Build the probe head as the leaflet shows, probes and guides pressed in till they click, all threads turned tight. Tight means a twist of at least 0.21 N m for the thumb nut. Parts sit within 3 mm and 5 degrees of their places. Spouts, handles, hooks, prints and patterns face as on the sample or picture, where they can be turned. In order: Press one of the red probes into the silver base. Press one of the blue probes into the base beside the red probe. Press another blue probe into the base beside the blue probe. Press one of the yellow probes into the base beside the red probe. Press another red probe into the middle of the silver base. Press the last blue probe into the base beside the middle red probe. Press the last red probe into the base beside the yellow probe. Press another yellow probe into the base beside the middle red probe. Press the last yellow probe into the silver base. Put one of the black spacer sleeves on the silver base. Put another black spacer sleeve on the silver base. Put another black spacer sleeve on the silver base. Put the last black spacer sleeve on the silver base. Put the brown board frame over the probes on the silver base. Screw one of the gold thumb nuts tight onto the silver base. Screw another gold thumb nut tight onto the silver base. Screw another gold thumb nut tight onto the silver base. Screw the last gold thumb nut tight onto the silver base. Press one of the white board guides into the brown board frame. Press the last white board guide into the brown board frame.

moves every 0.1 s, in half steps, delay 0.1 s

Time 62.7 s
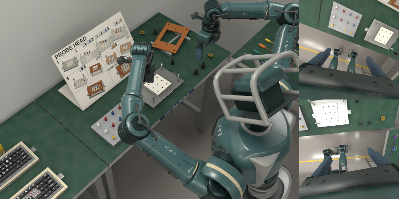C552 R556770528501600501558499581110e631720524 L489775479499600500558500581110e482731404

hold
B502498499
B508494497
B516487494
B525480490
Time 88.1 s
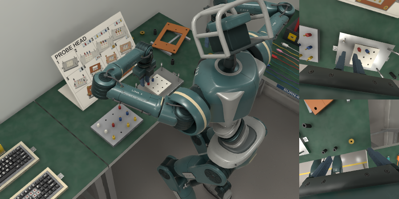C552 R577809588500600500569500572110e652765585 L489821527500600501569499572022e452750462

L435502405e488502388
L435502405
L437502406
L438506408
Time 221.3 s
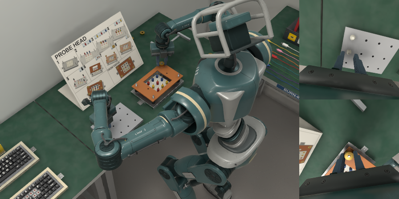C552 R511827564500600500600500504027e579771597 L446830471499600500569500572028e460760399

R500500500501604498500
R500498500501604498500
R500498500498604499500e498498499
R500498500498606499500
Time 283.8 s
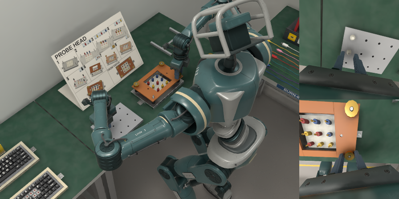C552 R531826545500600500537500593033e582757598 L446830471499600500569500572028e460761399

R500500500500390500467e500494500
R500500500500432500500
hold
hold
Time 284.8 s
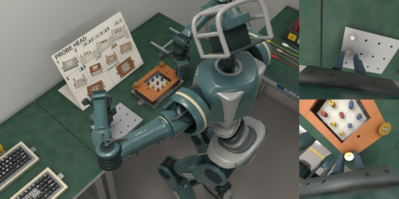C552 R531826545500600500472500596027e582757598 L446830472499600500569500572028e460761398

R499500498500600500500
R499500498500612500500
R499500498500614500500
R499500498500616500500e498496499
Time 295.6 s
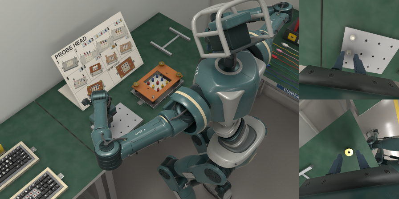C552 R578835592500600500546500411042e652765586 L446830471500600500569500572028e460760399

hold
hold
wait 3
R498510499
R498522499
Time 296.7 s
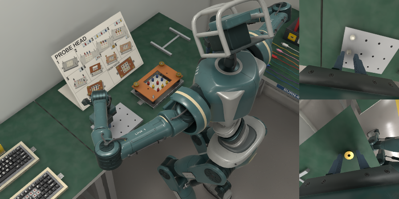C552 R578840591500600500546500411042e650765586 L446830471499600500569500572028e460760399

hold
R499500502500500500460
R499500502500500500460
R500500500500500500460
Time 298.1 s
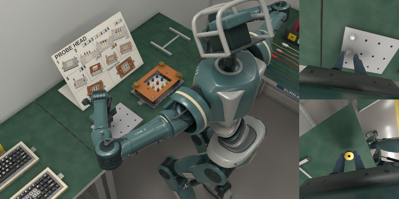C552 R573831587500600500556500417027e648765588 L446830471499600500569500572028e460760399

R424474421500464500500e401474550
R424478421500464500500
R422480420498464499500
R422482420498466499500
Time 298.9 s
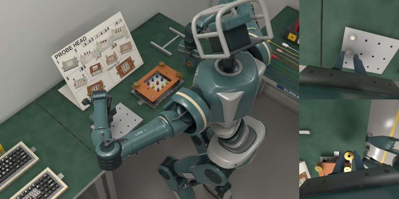C552 R542821555500600501589500455027e601756601 L446830471499600500569500572028e460761399

R424480421500464500500
R422480420499464502500
R422482420499464502500
R423482423499466502500
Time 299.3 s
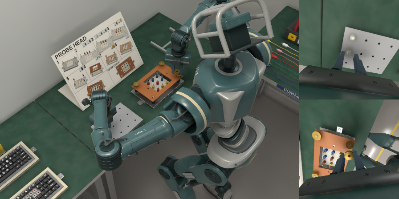C552 R526817539500600500598500480027e575752595 L446830471499600500569500572028e460761399

R425480423500466500500
R424482421500466500500
R428488426500468500500
R435496432498470501500
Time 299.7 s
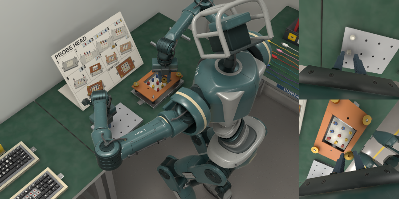C552 R510813522500600500600500504027e554751583 L446830471499600500569500572028e460761399

R454508453498478501500
R471518472499486502500
R486518490
R497514497
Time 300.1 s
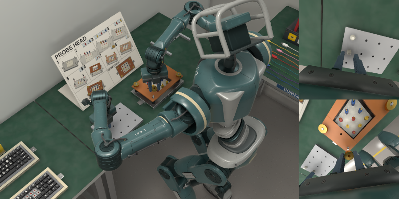C552 R500814512500600500598500521027e544753572 L446830471499600500569500572028e460761399

hold
hold
R499500502
hold
hold
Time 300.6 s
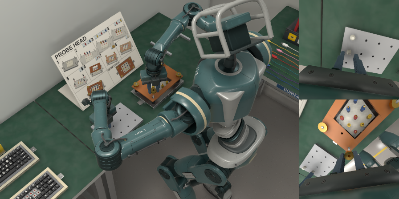C552 R499816511500600500598500521027e543754572 L446830471499600500569500572028e460761399

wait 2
R499516502
R499530504e498510499
R499534502e498510499
R500528500
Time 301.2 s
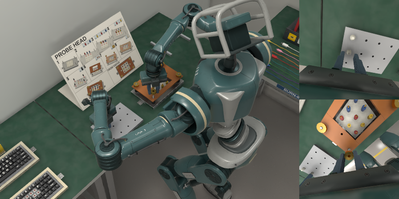C552 R499819512500600500598500521027e543755572 L446830471499600500569500572028e460761399

R500524500
R500520500
R499520502
R499518502
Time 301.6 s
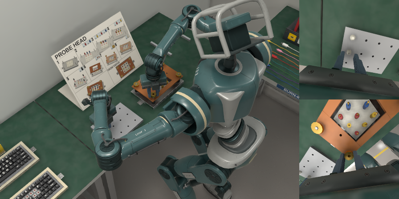C552 R499824512500600500598500521027e543758572 L446830471499600500569500572028e460761399

R499512502
hold
hold
R499506502500546500500
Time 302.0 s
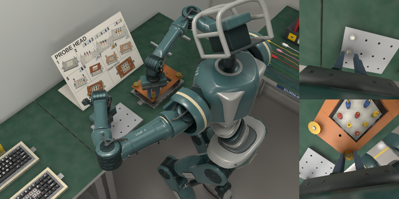C552 R499826512500600500598500521026e543758572 L446830471499600500569500572028e460761399

R499506502500590500500
R499506502500612500500
R499506502501616498500
R499506502501616498500
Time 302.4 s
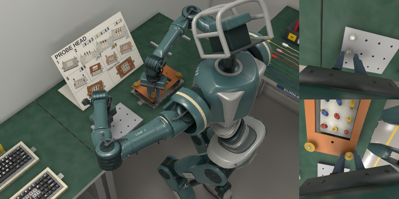C552 R499826512499600500593500463026e543758572 L446830471499600500569500572028e460761399

R499506502501616498500
R498504501502614501500
R498504501502616501500
R498504501500614500500
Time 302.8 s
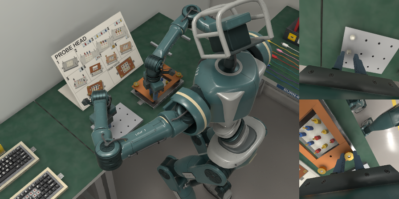C552 R500826512500600500536500407025e543757572 L446830471499600500569500572028e460761399

R498504501500614500500
R498504501501616498500
R498504501501618498500
R498504501500618500500
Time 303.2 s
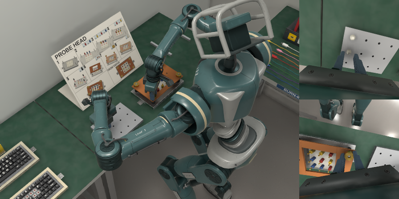C552 R500826512500600500458500409025e543756571 L446830471499600500569500572028e460761399

R498504501502616501500
R499504502501614498500
R499504502501616498500
R499504502501616498500
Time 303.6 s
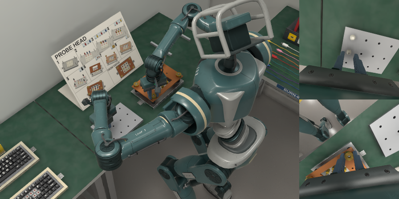C552 R499826512500600500405500468025e543754571 L446830471499600500569500572028e460761399

R499504502501608498510
R499504502501564498508
R498502499500508500500
R500500500500448500500
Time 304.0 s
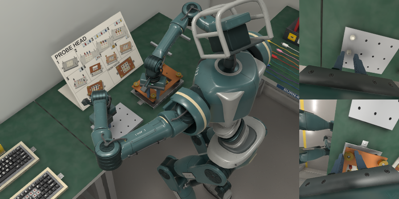C552 R499827512500600500403500525033e543753571 L446830471499600500569500572028e460761399

R500500500500408500500
R500500500500386500500
R500500500500384500500
R500500500500382500500e501502502
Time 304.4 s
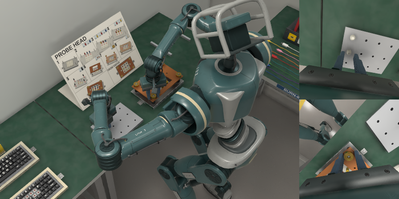C552 R499827512500600500408500462033e542754571 L446830471499600500569500572028e460761399

R500500500499382502500
R500500500499382502500
R500500500500382500500
R500500500500382500500
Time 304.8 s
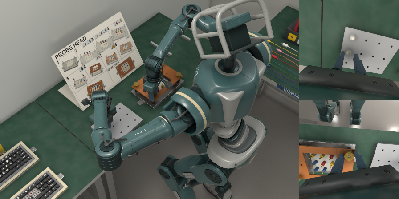C552 R499827512500600500466500406033e543755571 L446830471499600500569500572028e460761399

R501500498500382500500
R500500500500382500500
R500500500499382502500
R500500500499382502500
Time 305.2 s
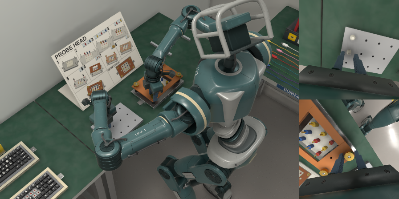C552 R499827512500600500547500412033e543757571 L446830471499600500569500572028e460761399

R500500500500382500500
R500500500500382500500
R500500500500382500500e500500500
R500500500500382500500
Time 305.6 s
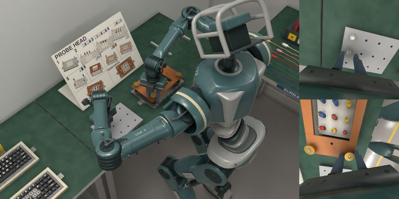C552 R499827512500600500597500476033e543759572 L446830471499600500569500572028e460761399

R500500500500382500500
R500500500500382500500
R500500500500382500500
R500500500500384500500
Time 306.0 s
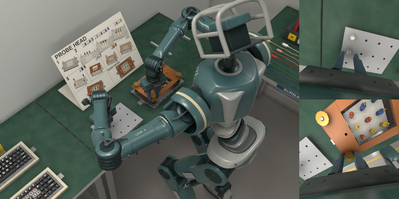C552 R499827512500600500583500556033e543760572 L446830471499600500569500572028e460761399

R500500500500384500500
R500500500500382500500
R500500500500382500500
R500500500500382500500
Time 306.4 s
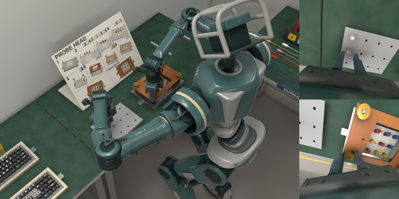C552 R499827512500600500514500599033e543761572 L446830471499600500569500572028e460761399

R500500500500392500467e500498500
R500500500500432500500
R500500500500480500500
R499500502500522500500
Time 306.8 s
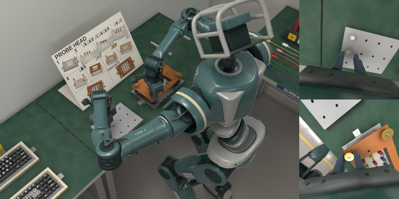C552 R499827512500600500455500589027e543761572 L446830471499600500569500572028e460761399

R499500502500550500500
R499500502500580500500
R499500502500600500500
R499500502500610500500
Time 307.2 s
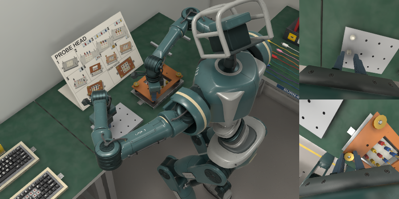C552 R499827512500600500495500600027e543761572 L446830471499600500569500572028e460761399

R499500502500614500500
R499500502501616498500
R500500500501616498500
R500500500500614500500
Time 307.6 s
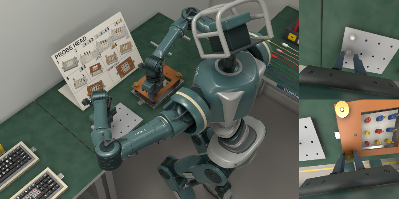C552 R499827512500600500569500573027e543760572 L446830471499600500569500572028e460761399

R500500500500612500500
R500500500501614498500
R500500500501616498500
R498500499501614498500
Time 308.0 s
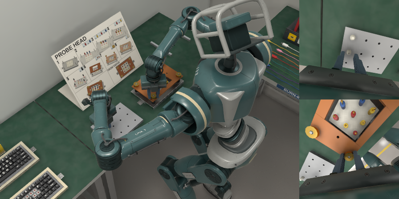C552 R499827512500600500600500500027e543760572 L446830471499600500569500572028e460761399

R498500499500612500500e497486495
R498500499500616500500
R498500499500614500500
R498500501500614500500
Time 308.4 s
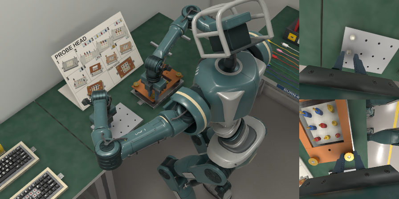C552 R500827512500600500569500428027e543758572 L446830471499600500569500572028e460760399

R498498501500614500500
R498498501501614498500
R498498501501614498500
R498498501500614500500
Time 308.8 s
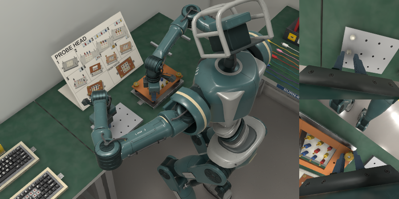C552 R500827512500600500496500400027e543756571 L446830471499600500569500572028e460760399

R498498501500614500500
R498498501500614500500
R498498501502614501500
R498498501502614501500
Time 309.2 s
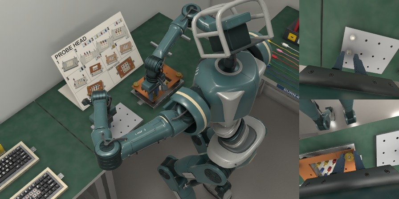C552 R500827512500600500425500434027e543755571 L446830471499600500569500572028e460760399

R498498501500614500500
R499498502501614498500
R499498502501608498500
R499498502501570498500
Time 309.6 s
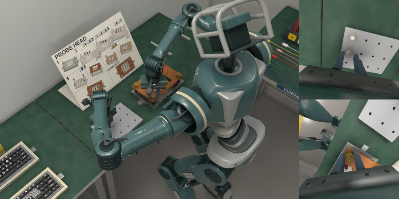C552 R499827512500600500400500508027e543754571 L446830471499600500569500572028e460760399

hold
hold
hold
R499498502500492500510
R499498502500480500506
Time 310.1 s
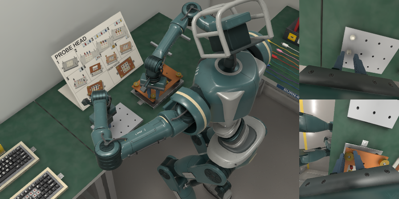C552 R499827512500600500404500529027e542753570 L446830471499600500569500572028e460760399

R499498502500442500500
R500500500500406500500
R501500498500388500500
R500500500500384500500
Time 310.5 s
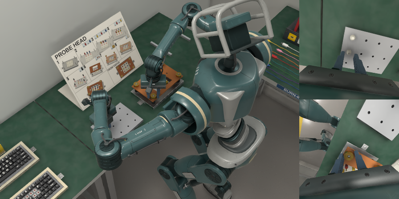C552 R499827512500600500400500491033e543754571 L446830471499600500569500572028e460760399

R500500500500382500500
R500500500500382500500
R500500500499382502500
R500500500499382502500
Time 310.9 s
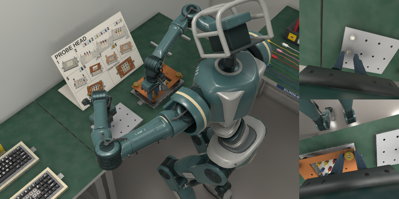C552 R499827512500600500439500421033e543756571 L446830471499600500569500572028e460760399

R500500500500382500500
R500500500500382500500e499500498
R500500500500382500500
R500500500499382502500
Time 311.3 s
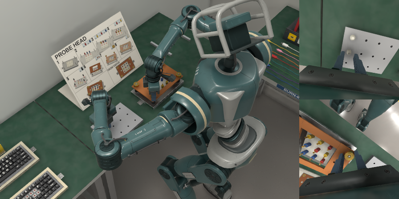C552 R499827512500600500518500402033e543757572 L446830471499600500569500572028e460761399

R500500500499384502500
R500500500500382500500
R500500500500382500500
R500500500500382500500
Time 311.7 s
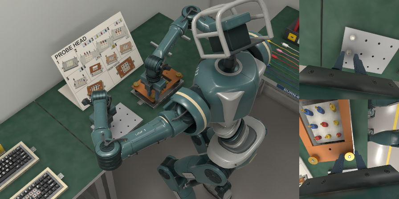C552 R499827512500600500590500457033e543759572 L446830471499600500569500572028e460761399

R500500500500384500500
R500500500500382500500
R500500500500382500500
R500500500500384500500e500498500
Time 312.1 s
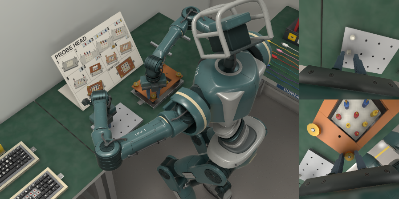C552 R499827512500600500596500528033e543760572 L446830471499600500569500572028e460761399

R500500500500382500500
R500500500500384500500
R500502500498384499500
R500500500498384499500
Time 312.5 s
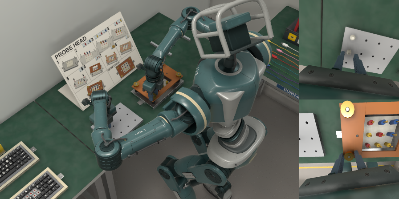C552 R499827512500600500544500590033e543760572 L446830471499600500569500572028e460761399

R500500500499382502500
R500500500499390502467
R500500500500432500500
R500500500500480500500
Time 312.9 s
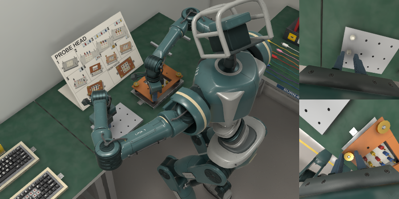C552 R499827512500600500464500593029e543761572 L446830471499600500569500572028e460761399

R499500502502522501500
R499500502502550501500
R499500502500580500500
R499500502500600500500
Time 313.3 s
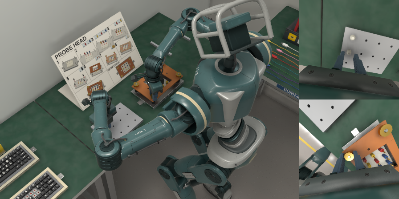C552 R499827512500600500470500595027e543761572 L446830471499600500569500572028e460761399

R499500502501612498500e499490498
R499500502501614498500
R499500502500614500500
R499500502500614500500
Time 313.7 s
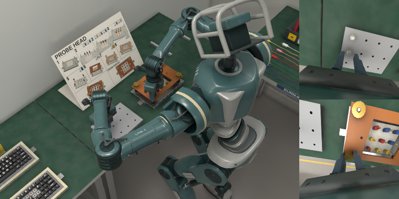C552 R499827512500600500543500590027e543760572 L446830471499600500569500572028e460761399

R499500502500614500500
R499500502500614500500
R499498502501614498500
R499498502501614498500
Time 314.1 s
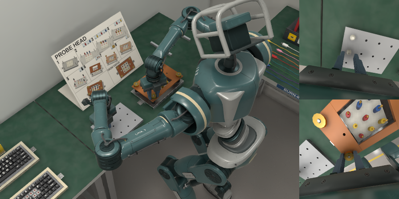C552 R499827512500600499595501531027e543759572 L446830471499600500569500572028e460761399

R498498501501614498500
R498498501501614498500
R498498501501616498500
R498498501501614498500
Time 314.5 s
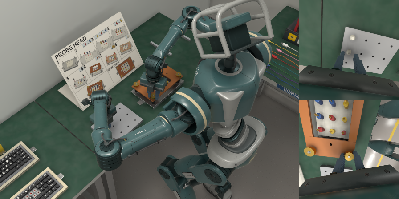C552 R500827512500600500588500452027e543759572 L446830471499600500569500572028e460761399

R498498501500614500500
R498498501500614500500
R498498501500614500500
R498498501500614500500
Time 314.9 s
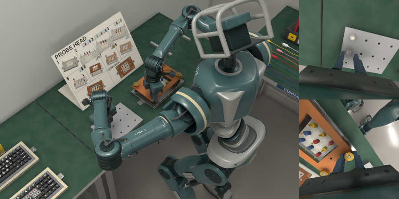C552 R500827512500600500526500403027e543758572 L446830471499600500569500572028e460761399

R498498501501614498500
R498498501501614498500
R498498501502614501500
R498498501502614501500
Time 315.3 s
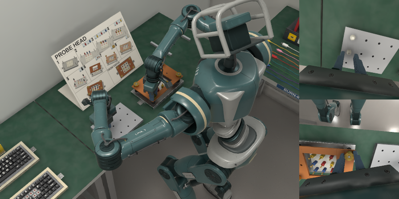C552 R500827512500600500448500415027e543757571 L446830471499600500569500572028e460761399

R498498501502614499500e499482496
R499498502501616498500
R499498502501614498500
R499498502501606498500
